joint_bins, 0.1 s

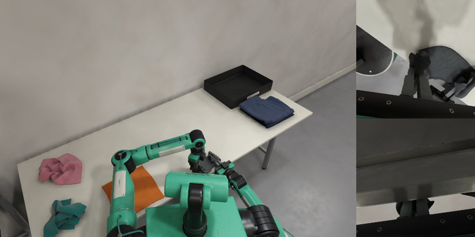R joints 0 31 -12 117 -145 17 -4, 613 -226 878, 90 43 -1, -43 90 -2, 4. L joints 86 5 -81 92 86 -99 140, 517 -101 957, 0 0 -100, 81 -59 0, 7. Torso joints 574. Base. Camera -327 81 2039, 75 -8 -65, -14 -99 -3

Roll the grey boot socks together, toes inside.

128 127 129 128 130 129 109 0 128 128 128 128 128 128 128 14 128 128 128 128
